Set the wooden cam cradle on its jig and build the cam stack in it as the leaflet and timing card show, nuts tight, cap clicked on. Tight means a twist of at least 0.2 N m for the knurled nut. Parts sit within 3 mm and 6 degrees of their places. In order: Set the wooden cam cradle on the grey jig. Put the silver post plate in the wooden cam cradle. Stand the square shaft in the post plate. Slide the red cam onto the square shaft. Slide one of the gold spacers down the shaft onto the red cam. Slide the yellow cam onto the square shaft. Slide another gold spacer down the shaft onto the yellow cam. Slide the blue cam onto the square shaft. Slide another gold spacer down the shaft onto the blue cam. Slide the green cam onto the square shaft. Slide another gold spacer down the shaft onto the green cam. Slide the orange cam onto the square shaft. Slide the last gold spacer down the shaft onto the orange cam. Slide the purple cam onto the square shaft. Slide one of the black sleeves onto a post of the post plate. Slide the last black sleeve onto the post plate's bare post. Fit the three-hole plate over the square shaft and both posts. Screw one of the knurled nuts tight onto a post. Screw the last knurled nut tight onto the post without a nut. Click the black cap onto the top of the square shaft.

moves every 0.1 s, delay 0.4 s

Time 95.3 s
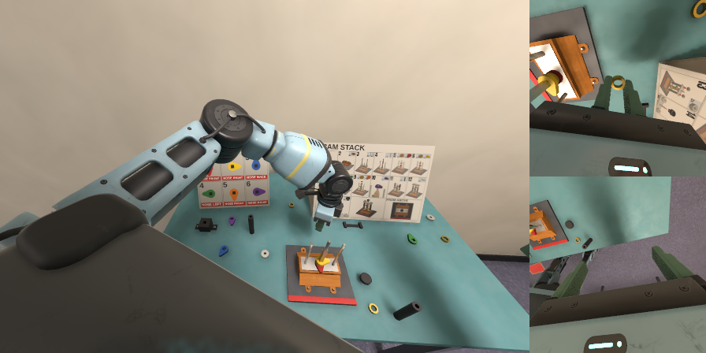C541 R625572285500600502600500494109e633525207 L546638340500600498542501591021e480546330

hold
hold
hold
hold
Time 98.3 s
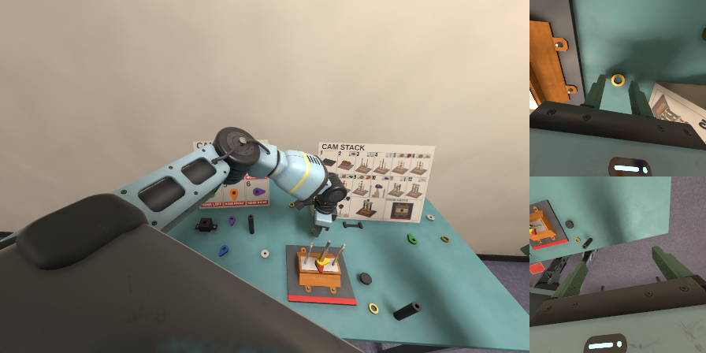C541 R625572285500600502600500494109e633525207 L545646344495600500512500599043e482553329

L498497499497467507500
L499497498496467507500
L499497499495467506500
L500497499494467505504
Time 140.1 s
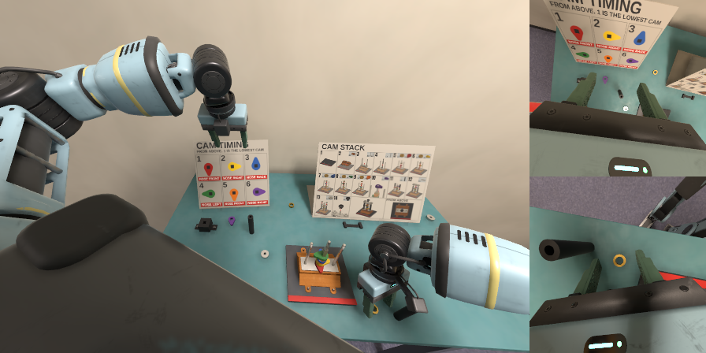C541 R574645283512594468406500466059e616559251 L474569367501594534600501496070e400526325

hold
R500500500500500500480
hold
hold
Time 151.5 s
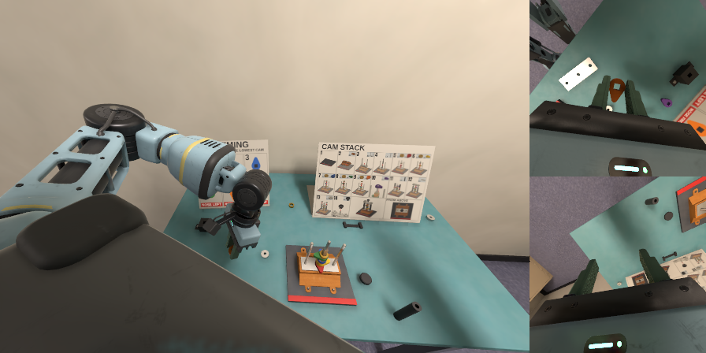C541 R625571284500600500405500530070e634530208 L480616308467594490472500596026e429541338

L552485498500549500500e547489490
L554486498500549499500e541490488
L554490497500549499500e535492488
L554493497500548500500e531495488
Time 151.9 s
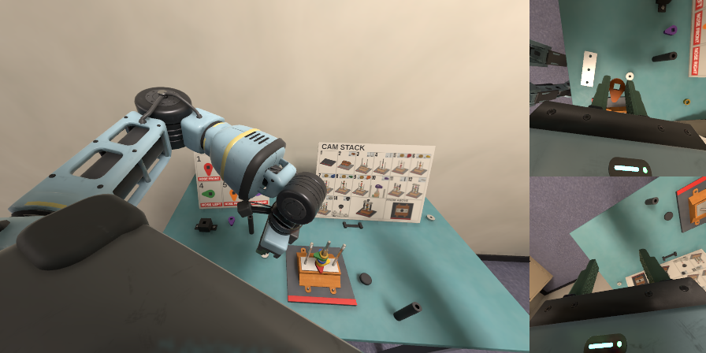C541 R625571284500600501405500530070e634530208 L502607308469594515546500589026e455535337

L548495497500542499500e523497490
L540498497500534499500
L526500498500523499500
L516500499500514499500
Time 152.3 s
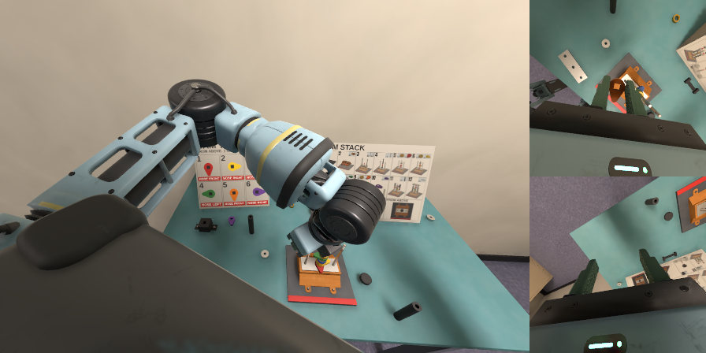C541 R625571284501600501405500530070e634530208 L526602307487594532594501534026e472531332

L507501500500507499500
L502501500
hold
hold
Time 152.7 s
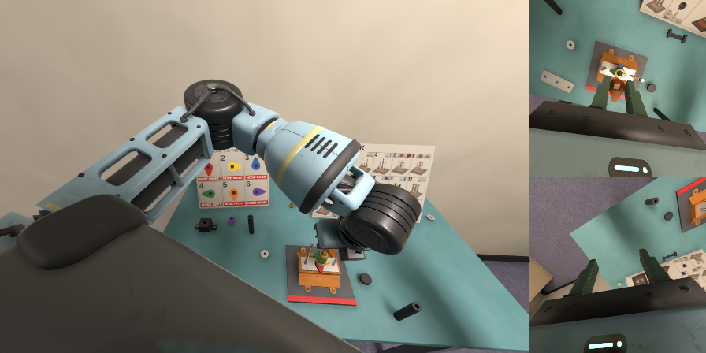C541 R625571284501600501405500530070e634530208 L539602305501594534600500497026e477531330

L500500506500500501500
L500501511
L500503512
L501505510499500500500
L501510505
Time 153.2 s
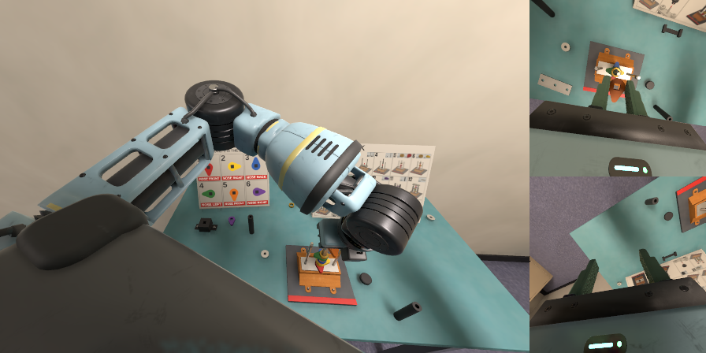C541 R625571284500600501405500530070e634530208 L540602306502594534600500495026e477531330

L500514502500500501500
L500518500
L500519500
L500517500
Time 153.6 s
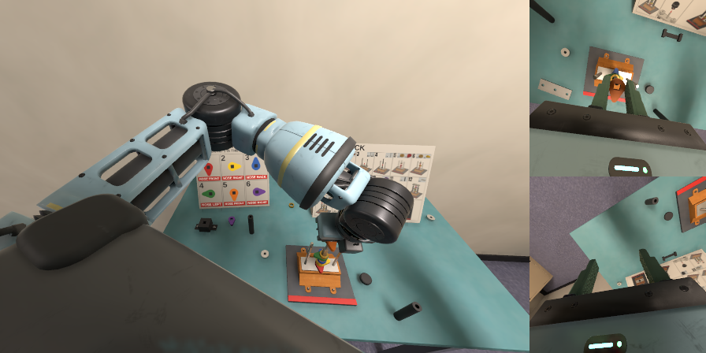C541 R625571284500600501405500530070e634530208 L540604310502594534600500495026e475533331

L500512500
L500509500
L500506500
L500503500
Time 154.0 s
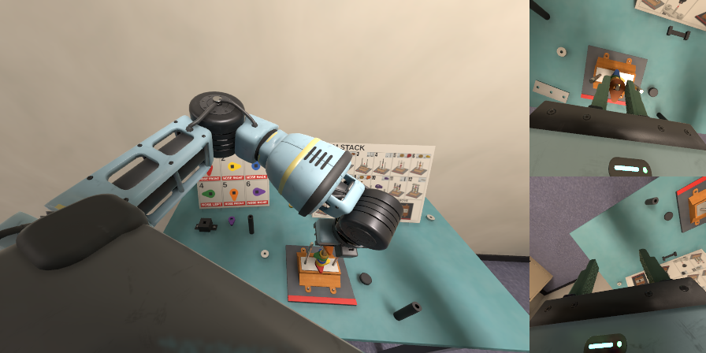C541 R625571284500600501405500530070e634530208 L540612310501594534600501495026e477538331

hold
hold
L500506500
L500511500
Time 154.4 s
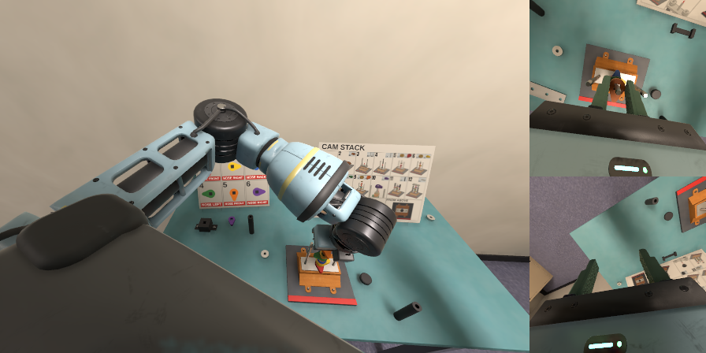C541 R625571284500600501405500530070e634530208 L540615311501594534600501495026e477540331

L500513500
L501512500
L500507500
L500502500
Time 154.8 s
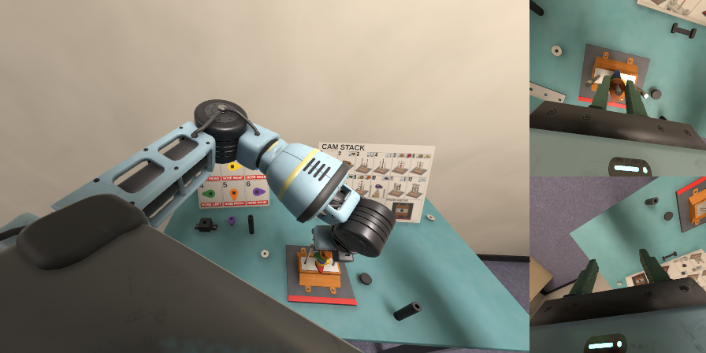C541 R625571284500600501405500530070e634530208 L540617311501594534600501495026e478541331

hold
hold
L500501500500500500515
L500500500500500500513
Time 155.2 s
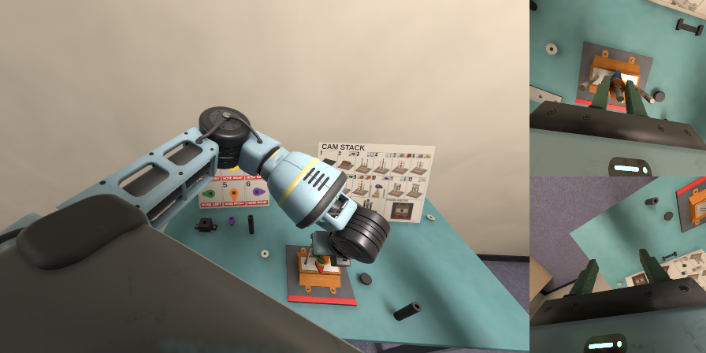C541 R625571284500600501405500530070e634530208 L540621310501594534600501495026e478543331

L500496499e500494499
L499489498
L498481499499500499500
L497476505497500499504
L495478521496500500500
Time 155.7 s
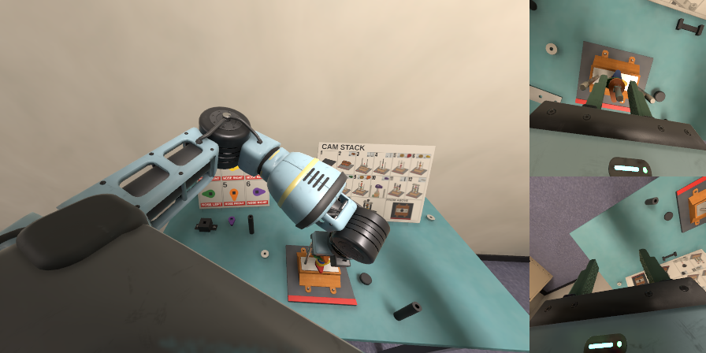C541 R625571284500600501405500530070e634530208 L540621310501594534600501495039e478542331

L492484537495500501500
L490493548494500501500
L490500553494499500505
L490508554494500500500
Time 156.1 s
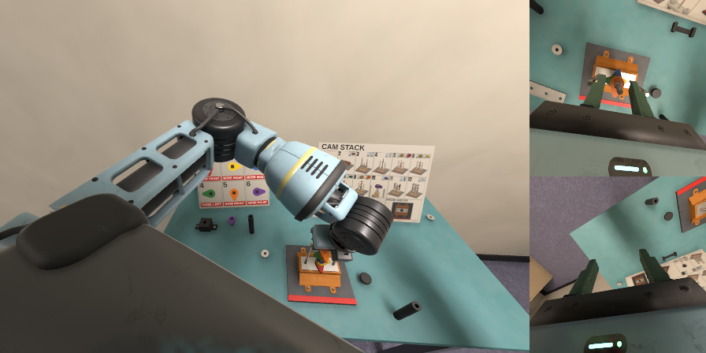C541 R625571284500600501405500530070e634530208 L539612312502595531600500494043e473538333

L490513553494500500503e481510506
L491518552494500500500e487512504
L491523550494500500503
L492527546494500500500
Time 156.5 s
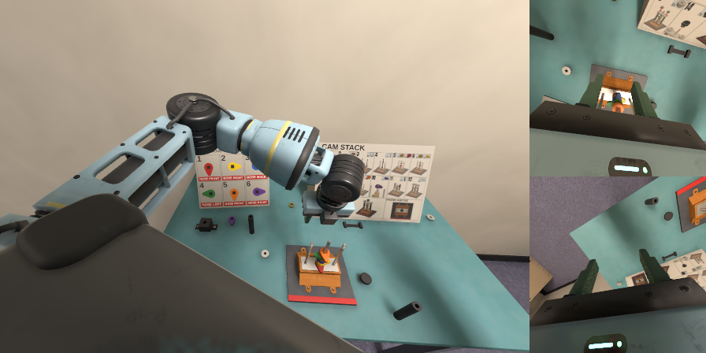C541 R625571284500600501405500530070e634530208 L535610333501597523600500495048e460540337

L492533544494500500503
L494538538494500500500
L495541532494500500500
L496539524496500500500
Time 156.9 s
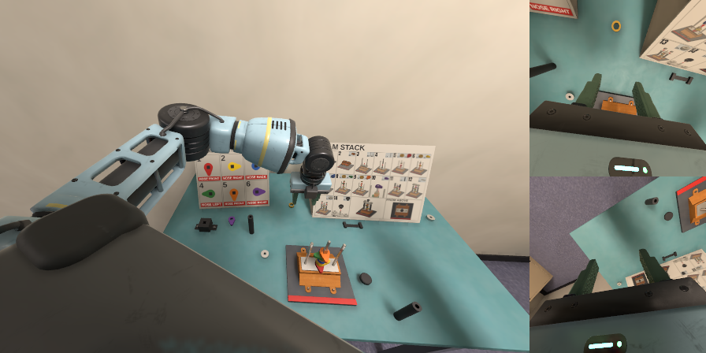C541 R625571284501600501405500530070e634530208 L531619356500599513600500495054e457547338

L498534516497500500500
L499524509498500500500
L500515504499500500505
L501506501
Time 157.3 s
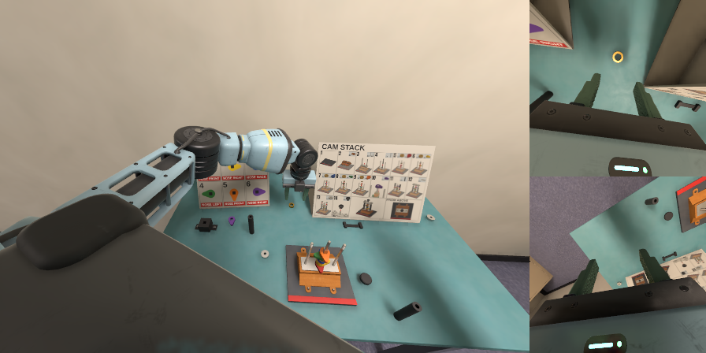C541 R625571284501600501405500530070e634530208 L527636372500600503600501495057e463560336

hold
L500500500500500500497
hold
hold
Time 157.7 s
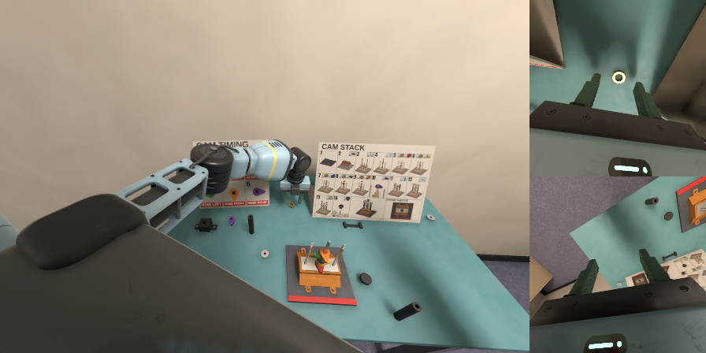C541 R625571284501600501405500530070e634530208 L527645376499600500600501495062e467566333

hold
hold
L501506500500500500481
L501512501500499500477
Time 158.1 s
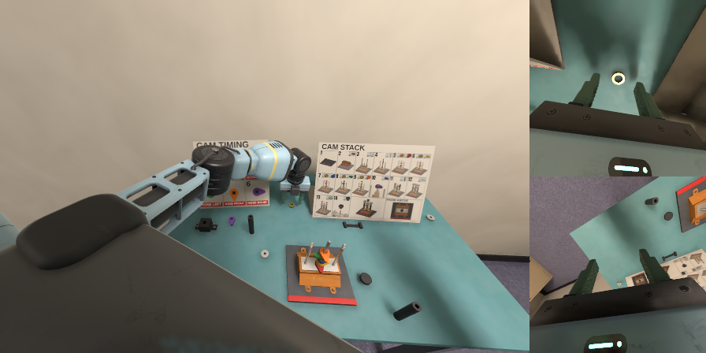C541 R625571284500600501405500530070e634530208 L527645375500600500600500495059e467566333

L501513501
L500509501
L500505500
hold
L500500500500500499500
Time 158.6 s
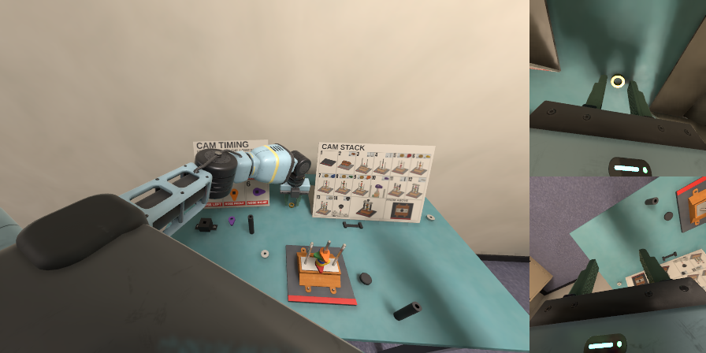C541 R625571284500600501405500530070e634530208 L527649376500600500600500496036e469568332

L500500500500500499483
hold
hold
hold
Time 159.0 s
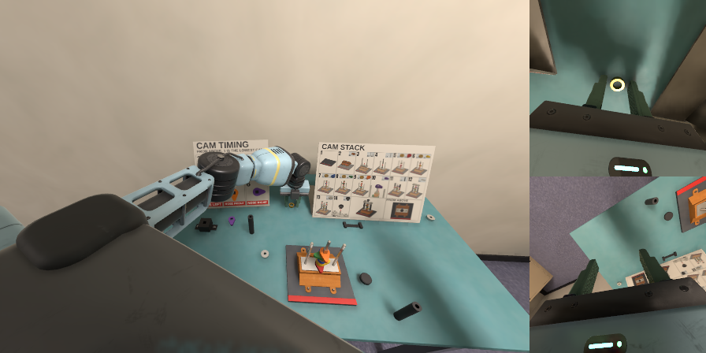C541 R625571284500600501405500530070e634530208 L527650376500600500600500496036e470569332

hold
L500500500500500500495
hold
hold
L500495500e499493502
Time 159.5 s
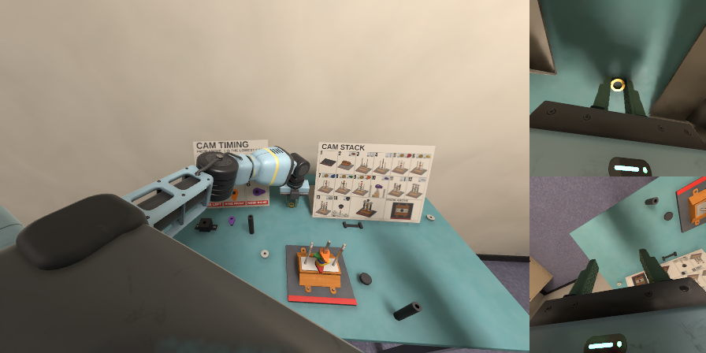C541 R625571284500600501405500530070e634530208 L527650376500600500600500496022e469569332

L500489498
L501481495
L502475489
L503470482
L504467474
L505463467e486474507
